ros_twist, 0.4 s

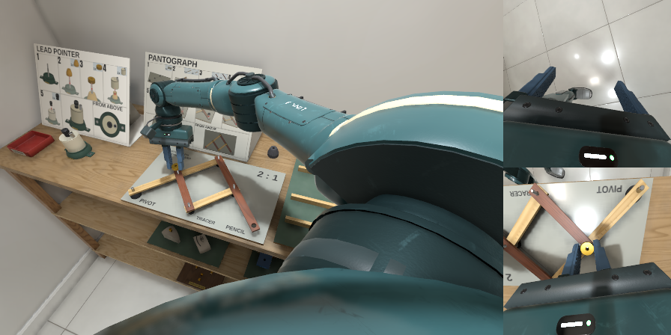R 582 -282 916, -16 24 -96, 83 56 0, 24. L 200 254 547, -31 47 -82, 92 -6 -38, 110. Base. Head -48 46. Camera 83 -60 1427, 46 -52 -72, -75 -66 0

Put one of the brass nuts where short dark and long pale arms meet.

right_twist: {linear: {x: -0.001, y: 0.000, z: -0.008}, angular: {x: 0.00, y: 0.00, z: 0.00}}
right_gripper: {position: 0.000}
left_twist: {linear: {x: 0.000, y: 0.000, z: 0.000}, angular: {x: 0.00, y: 0.00, z: 0.00}}
left_gripper: {position: 0.110}
cmd_vel: {linear: {x: 0.000, y: 0.000}, angular: {z: 0.000}}
head: {pan: 0.00, tilt: 0.00}
